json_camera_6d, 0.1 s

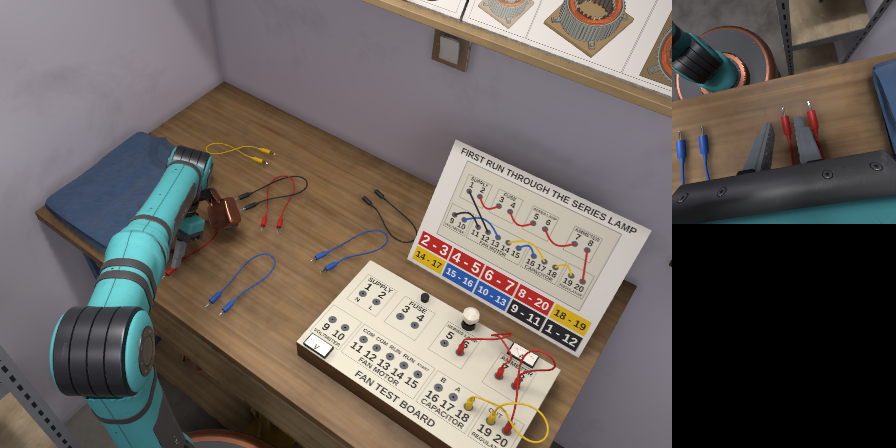R -372 78 1412, -28 88 39, -81 -44 39, 27. Camera 1153, -1 -66 -75
{"arm": {"position": [-0.372, 0.078, 1.412], "rotation": [-0.514, 0.201, -0.834, -0.809, -0.436, 0.394], "gripper": 0.027}}

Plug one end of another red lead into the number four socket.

{"arm": {"position": [-0.372, 0.090, 1.427], "rotation": [-0.514, 0.201, -0.834, -0.809, -0.437, 0.394], "gripper": 0.027}}
